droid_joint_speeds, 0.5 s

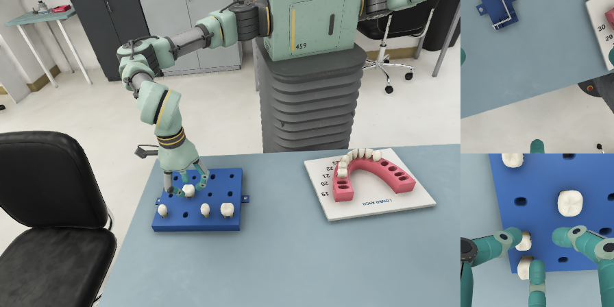R joints 90 64 -90 88 -125 110 32, 496 -442 119, -1 0 -100, -74 67 1, 35, tips 0 -26 147, 22 13 147, -22 12 146. L joints 116 39 -107 69 -112 120 -103, 576 323 291, 0 0 -100, 0 -100 0, 142, tips 0 82 147, 71 -41 147, -71 -41 147. Torso joints 295. Base. Camera 987 -313 628, -76 -1 -65, 9 99 -13

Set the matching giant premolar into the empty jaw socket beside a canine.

[-0.18, 0.01, -0.01, -0.49, 0.11, -0.27, -0.52, 0.75, 0.000, 0.000, 0.000, 0.000, 0.000, 0.000, 0.000, 0.000, 0.000, 0.00, 0.00, 0.00, 0.00, 0.00, 0.00, 0.00, 0.00, 0.000, 0.000, 0.000, 0.000, 0.000, 0.000, 0.000, 0.000, 0.000, 0.000, 0.000, 0.000, 0.000]
